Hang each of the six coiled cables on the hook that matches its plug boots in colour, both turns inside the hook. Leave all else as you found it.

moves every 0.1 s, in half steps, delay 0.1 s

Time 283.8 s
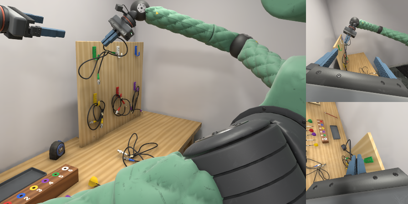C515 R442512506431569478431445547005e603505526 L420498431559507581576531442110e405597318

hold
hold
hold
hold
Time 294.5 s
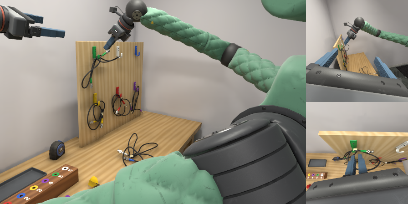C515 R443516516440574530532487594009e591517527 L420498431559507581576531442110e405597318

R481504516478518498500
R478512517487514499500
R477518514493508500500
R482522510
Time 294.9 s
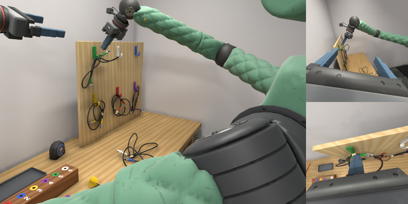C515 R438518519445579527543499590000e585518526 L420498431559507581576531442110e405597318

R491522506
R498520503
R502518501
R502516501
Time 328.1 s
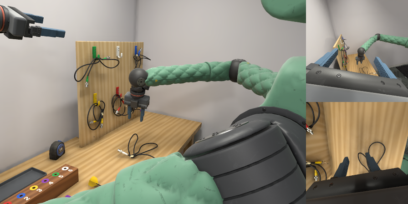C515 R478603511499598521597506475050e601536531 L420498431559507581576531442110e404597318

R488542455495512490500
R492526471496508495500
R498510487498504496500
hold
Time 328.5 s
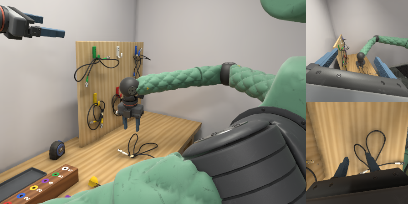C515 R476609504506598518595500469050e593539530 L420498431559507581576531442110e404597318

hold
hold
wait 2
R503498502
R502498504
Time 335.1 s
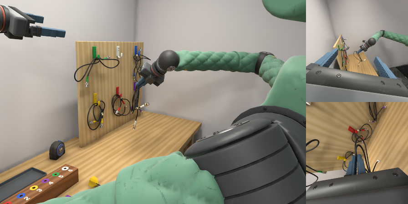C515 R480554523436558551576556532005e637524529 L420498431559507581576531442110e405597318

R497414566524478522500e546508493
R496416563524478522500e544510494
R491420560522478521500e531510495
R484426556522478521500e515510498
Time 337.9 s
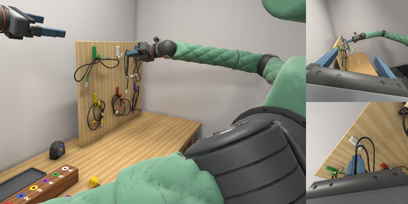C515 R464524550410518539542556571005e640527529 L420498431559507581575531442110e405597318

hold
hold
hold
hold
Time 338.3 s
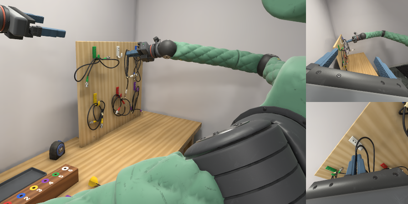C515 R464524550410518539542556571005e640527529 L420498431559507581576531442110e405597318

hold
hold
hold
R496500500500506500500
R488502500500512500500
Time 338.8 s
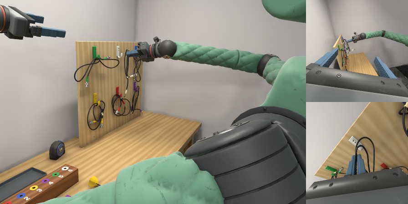C515 R464524550410518539542556571005e639527529 L420498431559507581575531442110e405597318

R477504500503522499500
R470504503502528501500e428514510
R467504503500526500500e425508508
R469500505500520500500e436502505
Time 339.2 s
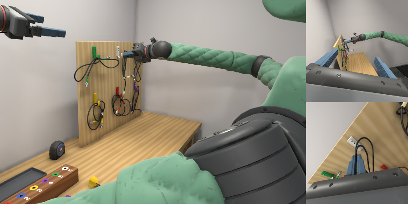C515 R459526551416518551552556565005e631529530 L420498431559507581576531442110e405597318

R471500508
R477498511
R480498509
R486500508
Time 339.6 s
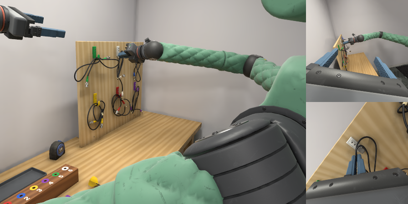C515 R452527553421519558557556560005e622529531 L420498431559507581575531442110e405597318

R490502505
hold
R501498498
R503498499
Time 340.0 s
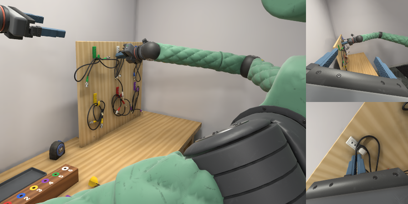C515 R450528554421519558557556560005e620529531 L420498431559507581576531442110e405597318

hold
hold
hold
hold
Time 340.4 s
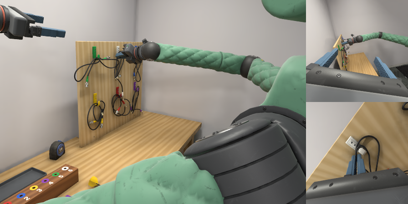C515 R450528554421519558557556560005e620529531 L420498431559507581576531442110e405597318

R501500498
R504506498
R504516498
R503522499e492516502
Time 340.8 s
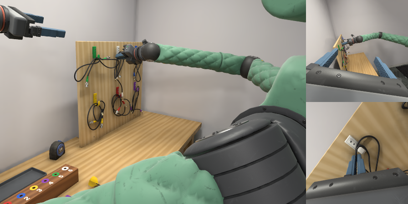C515 R450529554421519558557556560005e620530531 L420498431559507581576531442110e405597318

R503520499e486510501
R504512498
hold
hold
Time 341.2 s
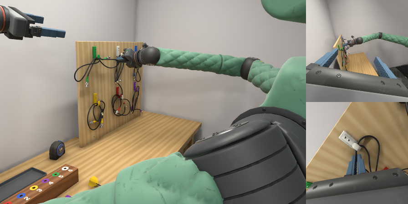C515 R451533554421519558557556560005e620532531 L420498431559507581576531442110e405597318

hold
hold
hold
hold
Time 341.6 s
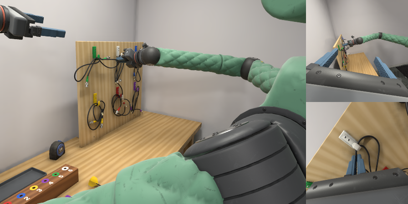C515 R451533554421519558557556560005e620532531 L420498431559507581576531442110e404597318

hold
hold
hold
hold
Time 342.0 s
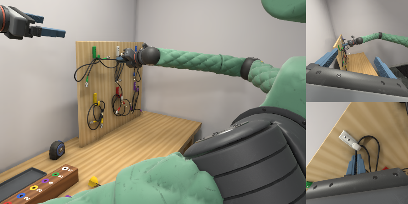C515 R451533554421519558557556560005e620532531 L420498431559507581576531442110e404597318

hold
R502500501500500500510
R503502502500500500515
R507502504
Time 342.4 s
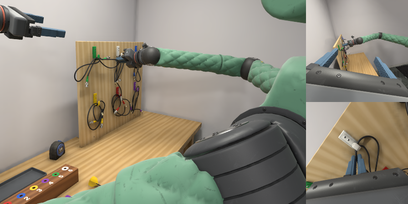C515 R451534554421519558557556560020e621532532 L420498431559507581576531442110e404597318

R507500504
R508498502
R510498499
R512496496
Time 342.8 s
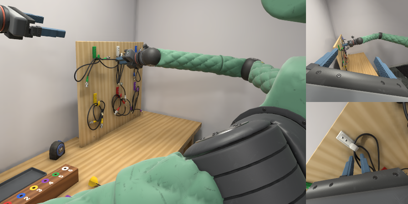C515 R452534555421519558557556560020e622532532 L420498431559507581576531442110e404597318

R513496494
R522494490
R535492489500498500509e522498499
R552488487499496497500e540486496
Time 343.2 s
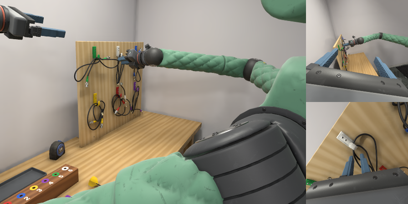C515 R455534554421519558557556560020e624533531 L420498431559507581576531442110e404597318

R569482486497492493519e558484493
R581480486496488491500e575484489
R589476489496486488510e584482486
R592478488496484488500e587478481
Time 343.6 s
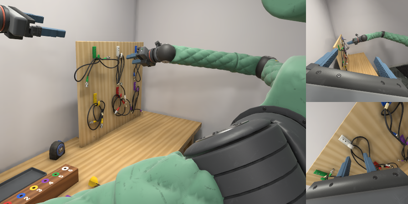C515 R472530551418525551556554563049e643528529 L420498431559507581575531442110e405597318

R592478488496484488510
R587480488496486488500
R577480489496488491500
R556484490497490493500
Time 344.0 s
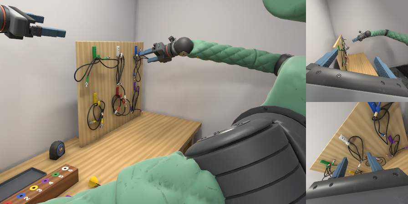C515 R488527548416532543553551567059e658525524 L421498431559507581576531442110e405597318

R536488494499494494500
R517494496
hold
R500498496
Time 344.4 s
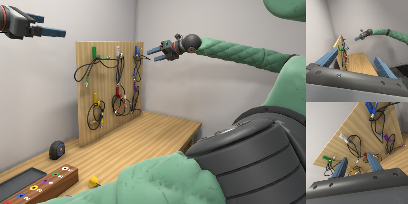C515 R494525548415534540552551569059e666525521 L420498431559507581576531442110e405597318

hold
hold
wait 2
R499496497
hold
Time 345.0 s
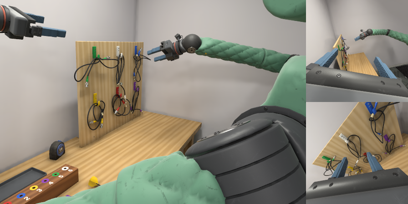C515 R494525548415534540553550568059e666525521 L421498431559507581575531442110e405597318

hold
hold
R502496497
hold
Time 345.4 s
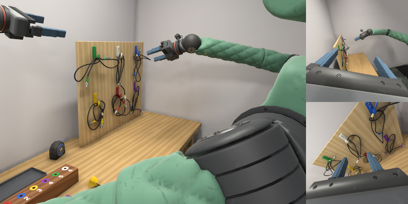C515 R494525548415535540553550568059e666525521 L420498431559507581575531442110e405597318

hold
hold
hold
hold
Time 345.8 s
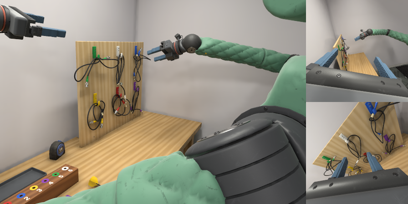C515 R494525548415534540553550568059e666525521 L420498431559507581575531442110e405597318

done
